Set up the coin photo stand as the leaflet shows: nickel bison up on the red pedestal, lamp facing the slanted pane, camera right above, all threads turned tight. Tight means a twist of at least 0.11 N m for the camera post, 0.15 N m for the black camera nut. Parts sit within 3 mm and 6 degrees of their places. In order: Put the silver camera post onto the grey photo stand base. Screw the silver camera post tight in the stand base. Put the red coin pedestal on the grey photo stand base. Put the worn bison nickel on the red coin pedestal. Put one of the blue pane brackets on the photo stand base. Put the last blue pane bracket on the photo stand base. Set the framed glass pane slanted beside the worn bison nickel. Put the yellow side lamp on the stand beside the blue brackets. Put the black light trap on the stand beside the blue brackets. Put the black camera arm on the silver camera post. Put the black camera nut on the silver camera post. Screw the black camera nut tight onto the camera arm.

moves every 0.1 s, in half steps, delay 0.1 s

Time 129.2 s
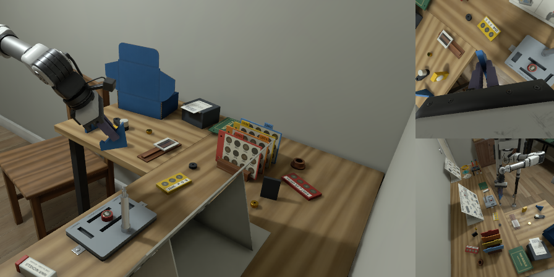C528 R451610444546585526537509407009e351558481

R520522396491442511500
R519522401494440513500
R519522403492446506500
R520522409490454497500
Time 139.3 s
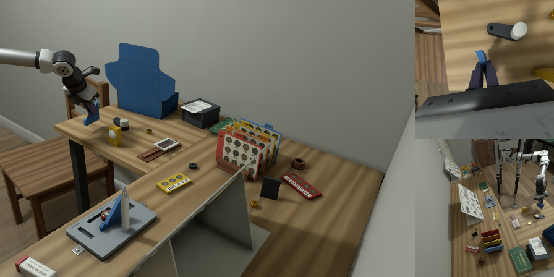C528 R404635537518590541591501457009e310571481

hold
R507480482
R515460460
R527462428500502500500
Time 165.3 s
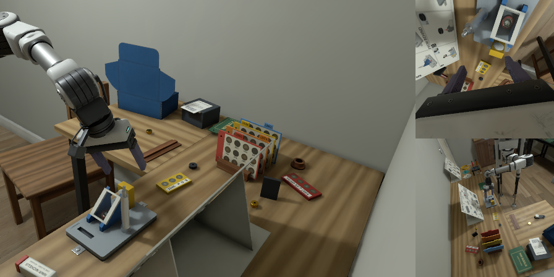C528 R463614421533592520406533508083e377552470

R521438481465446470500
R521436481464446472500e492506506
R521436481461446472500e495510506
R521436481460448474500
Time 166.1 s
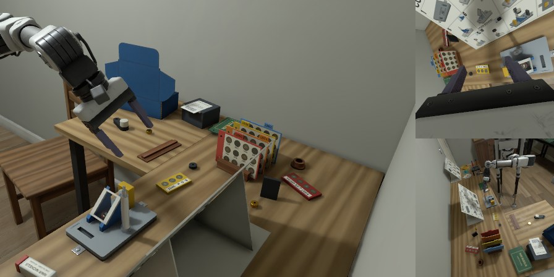C528 R471591415556582509443546432083e374553472

hold
B501501500
B505503500
R500502500 B513506500
B524511500
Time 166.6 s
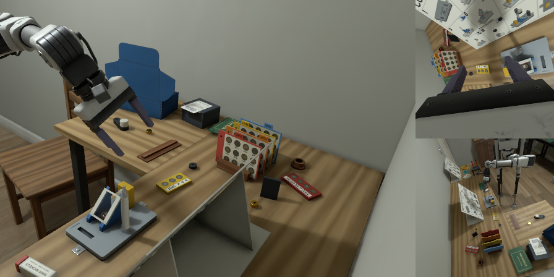C528 R471590416556582509443546432083e375553474

B534516500
B542520500
B549523500
B554526500
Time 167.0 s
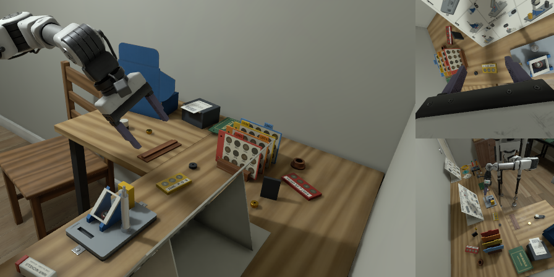C528 R480591426556582509443546432083e383553484

B559529500
B562530500
B563530500
B562530500
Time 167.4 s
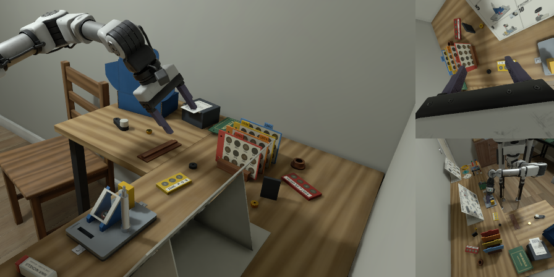C528 R499591451556582509443546432083e404553511

B560529500
B556527500
B551524500
B545521500
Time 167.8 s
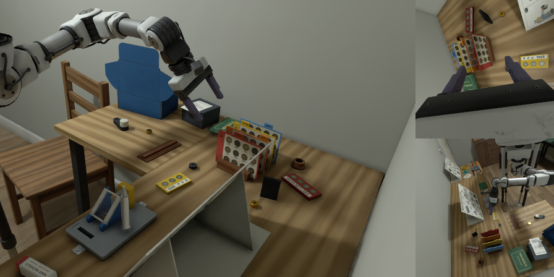C528 R514591470556582509443546432083e417553527

B537518500
B528514500
B518509500
B509504500
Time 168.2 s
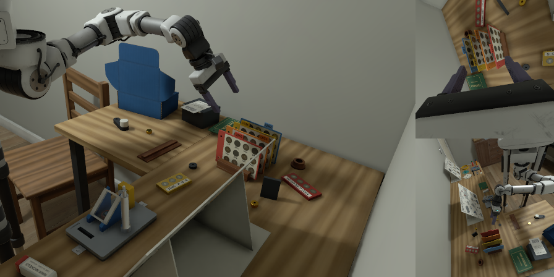C528 R525591484556583509443546432083e428553542

hold
hold
hold
hold
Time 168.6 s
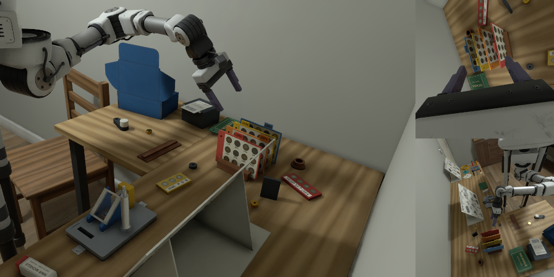C528 R526591486556582509443546432083e430553543

hold
R506516468485472505500
R512532437468446510500
R520538417456438505500
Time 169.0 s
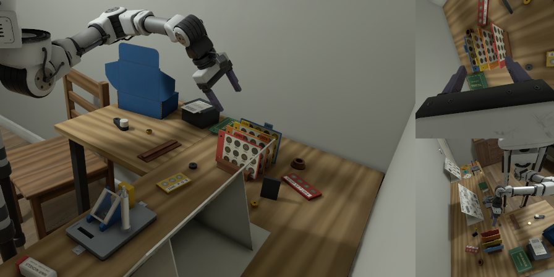C528 R527593482553584510451540422083e437553540

R522538419451438495500
R526536423448440490500
R533536423450440491500
R544540433453436500500
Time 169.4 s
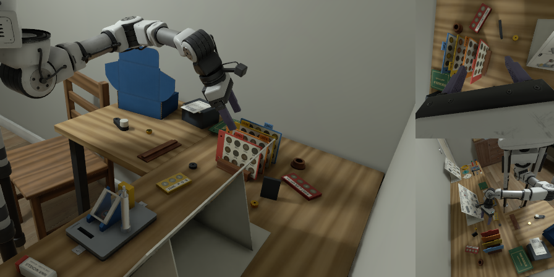C528 R531600467552585505487513402083e445559535

R550542441460432510500
R556544456471424525500
R560544467483420538500
R560542475491418542500
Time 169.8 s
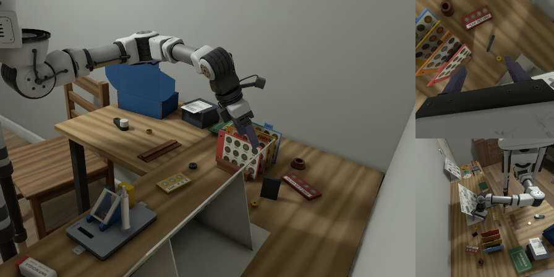C528 R543610454540591507544487411083e465566516

R559542480493420539500
R558548484494420526500
R556556487496424515500
R539564497496444507500
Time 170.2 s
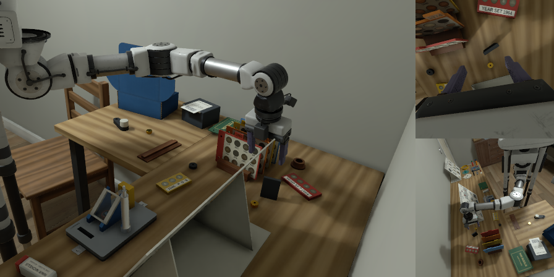C528 R554618450512598515584498445083e475569495

R522566505499466502500
R508546509500484500500
hold
hold
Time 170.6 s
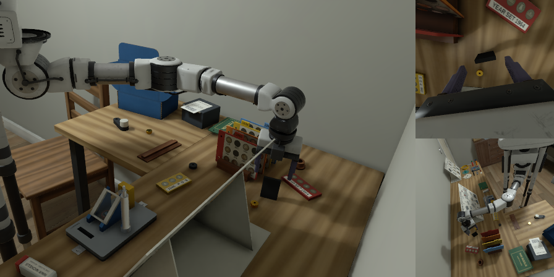C528 R560630450504599516596501472083e478575484

hold
hold
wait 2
R500500497
hold
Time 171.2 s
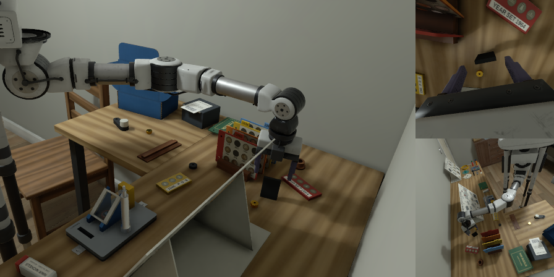C528 R560630450504599516596501472083e478575485

hold
hold
R502526504500502500480
R504548508
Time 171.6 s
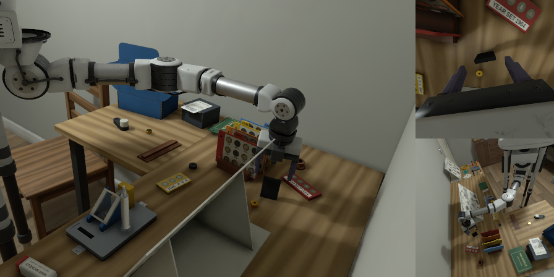C528 R560630450504599516596501472083e478575484

R504552508500502500500
R503540505
R503522503
hold
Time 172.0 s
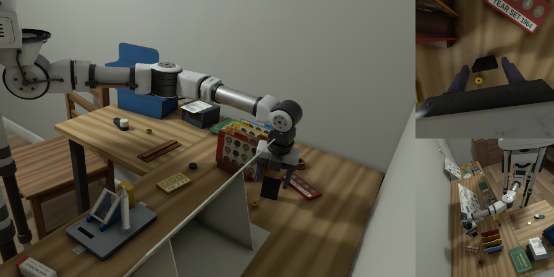C528 R560640452504599516596501471063e478580485

hold
R500500500500500500460
R500500500500500500460
R500500500500500500460
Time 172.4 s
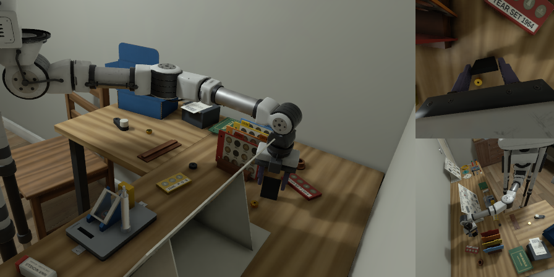C528 R561640452504599516596501471050e478580485

R498500499500500500490
R500498500500500500490
R500486500500500500490
R500472500
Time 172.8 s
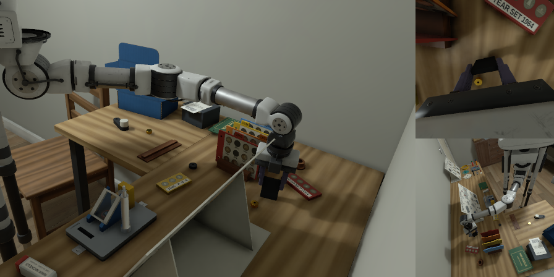C528 R560640452504599516596501471049e478580485

R500460500
R500456500
R500470500
hold
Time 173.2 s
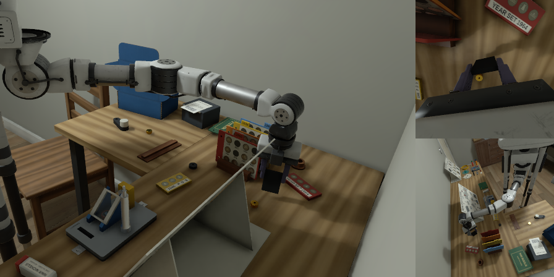C528 R561633452504599516596500471049e478576485

hold
R500500500
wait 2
R486470504500512503500
R468440510499526504500e491478542
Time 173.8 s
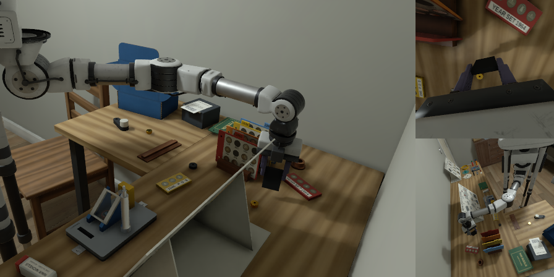C528 R560632452504599516596501471049e478575485

R441426520496548507500
R416432528497566513500
R399438530497578513500
R392442522496580515500e448454592
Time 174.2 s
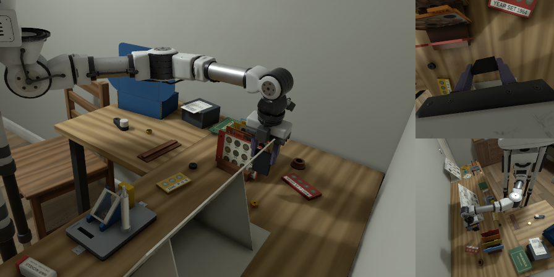C528 R547617456504599513577506437049e471569505

R384452509496582515500e448456579
R380462496496582515500e449454567
R379472481494582513500e452464556
R378480470494582510500e461484546
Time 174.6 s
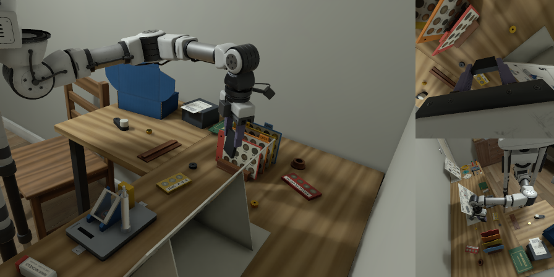C528 R523608457501600508528508404049e461559519

R378490462492582509500e470506538
R382496457492582509500e474490528
R383500453492582509500e480484517
R384500448492582506500e491500511
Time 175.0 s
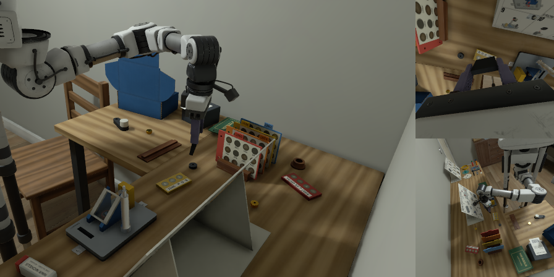C528 R498606449499600503469503405049e455557526

R383502446490582505500e502520504
R385504444489582504500e511530496
R389510440489582504500e523532483
R394514433490580502500e536536470
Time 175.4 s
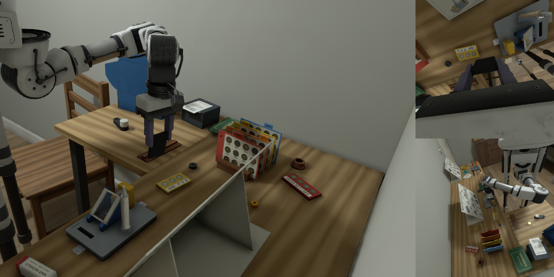C528 R474606438497600498421496438049e457562525

R400522426489582501500e546534449
R408530417489582501500e554534436
R422540410487582500500e559540419
R435548403486580498500
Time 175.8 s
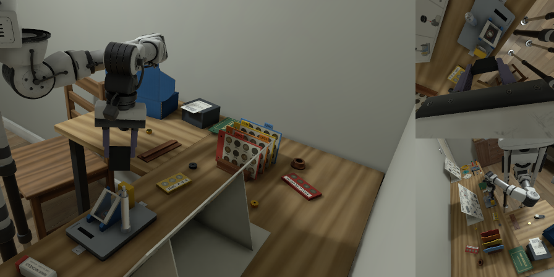C528 R456610424494600494401494486049e464567516

R447552405487576497500
R456554413488570495500
R469554437488554495500
R481552460491536498500
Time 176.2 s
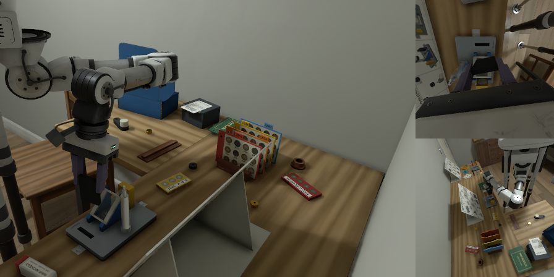C528 R444622403492599489411497545049e476577494

R493532481496518499500
R498512493
hold
hold
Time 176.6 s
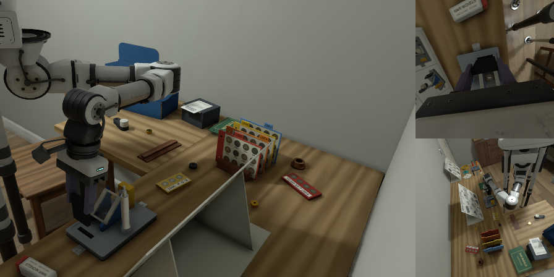C528 R442628399491599487417500555049e477580492

R504512498
R507526498
R506530500
R503526500
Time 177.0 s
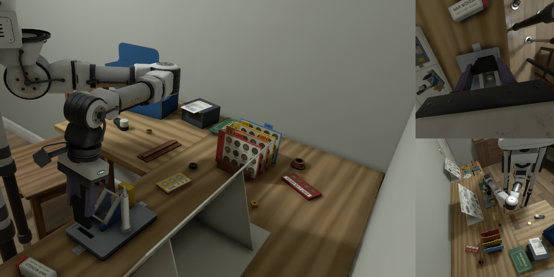C528 R443632399491599487417499555049e476582492

R500514500
hold
hold
R500500500
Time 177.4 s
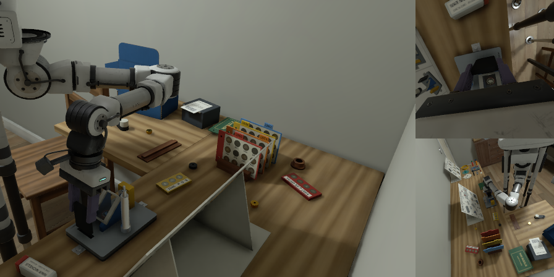C528 R443634399491599487417500555049e476583492

R498502499500500497500
R497506495507500482500e511484462
R495508493515500470500
R495510493512500476500
R498510499
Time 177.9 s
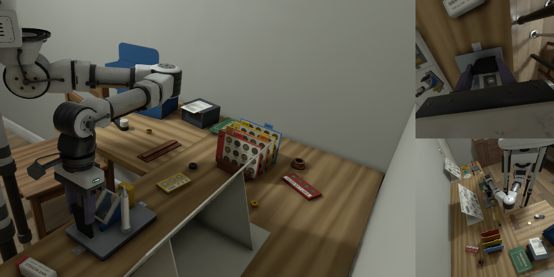C528 R442636398505600494417507556049e479578483

R498506499497500500500
R498504499493502505500
R500506503487502510500
R504506508481500513500
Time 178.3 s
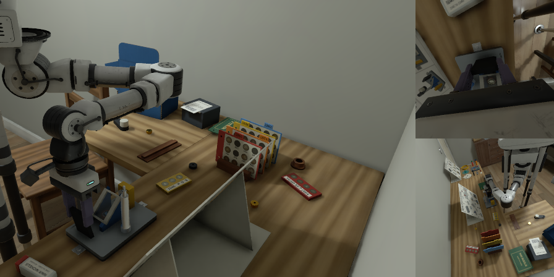C528 R442636398505600492417508556049e479579484

R501506511484500510500
R494508510495500506500
R496510505506500508500
R503514497511500515500
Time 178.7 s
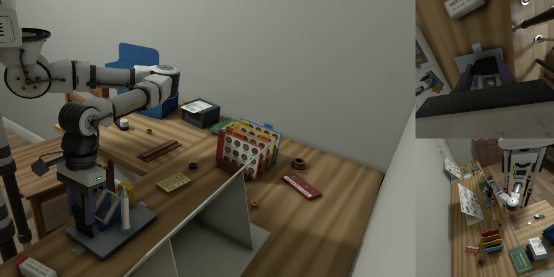C528 R442637400498598482417508555049e476584494

R505518497510502513500
R501520498
hold
hold
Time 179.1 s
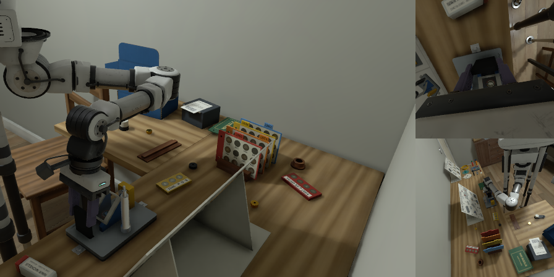C528 R443637399491599487417500556049e476584492

R500508500
R500498500
R500488500
R500480500
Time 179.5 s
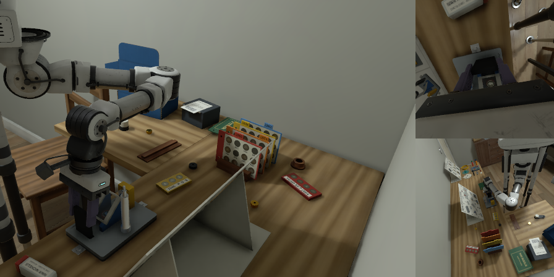C528 R443637399491599488417499556049e476584492

R499484502
hold
hold
hold
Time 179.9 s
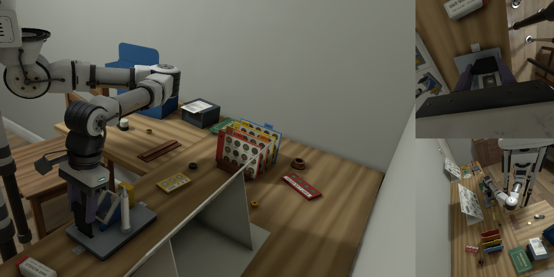C528 R443634399491599488417499556049e476582492

R500506497507498482500
R498512493514498468500
R498514493512500473500
R500512497
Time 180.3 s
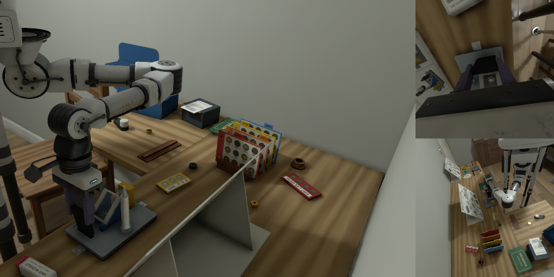C528 R442636398505600494417508555049e478578485

R498508499499500502500
R497504497493500505500
R500502503487502510500
R502504507478502513500
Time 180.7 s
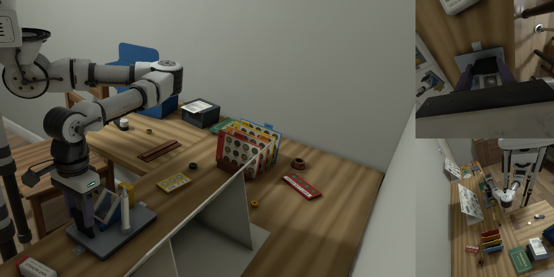C528 R443637399504600491417508556049e478578486

R498502509484500510500
R494502508495500506500
R497504500505500510500
R504508495510500516500
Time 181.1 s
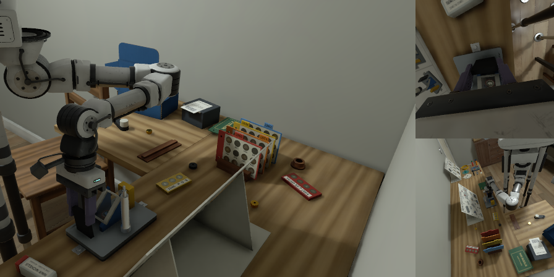C528 R442638400498599486417506555049e476582493

R504510495
R503512497
hold
hold
